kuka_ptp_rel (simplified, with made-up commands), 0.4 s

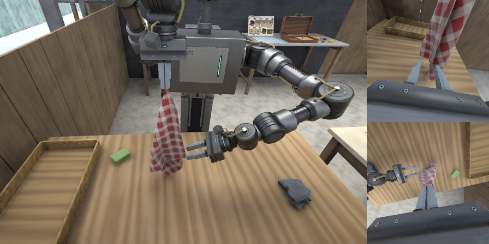R joints 147 8 -124 87 -72 57 -25, 499 -130 457, 0 0 -100, 9 -100 0, 2. L joints 86 29 -106 106 -10 8 -104, 499 -49 183, 0 -91 -42, -100 -1 0, 34. Torso joints 728. Base. Camera 966 -69 683, -79 -1 -61, -4 100 3

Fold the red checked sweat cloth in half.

R: PTP_REL {A1 -0.03, A2 0.02, A3 -0.06, A4 -0.04, A5 0.01, A6 0.00, A7 -0.07}
R: GRIP(0.0)
L: PTP_REL {A1 -0.89, A2 -1.64, A3 0.17, A4 -0.18, A5 0.08, A6 -1.45, A7 -0.03}
L: GRIP(0.0)
